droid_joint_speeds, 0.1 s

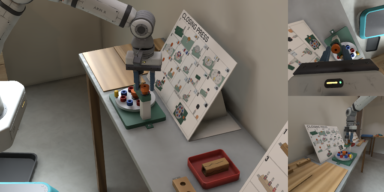R joints 7 30 84 0 65 -90, 642 -67 135, 1 0 -100, -99 11 -1, 38. Torso joints 383. Camera 666 -1383 991, -2 83 -56, 100 1 -2

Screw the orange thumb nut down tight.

[0.00, 0.00, 0.01, 0.01, -0.02, 0.03, 1.00, 0.000]
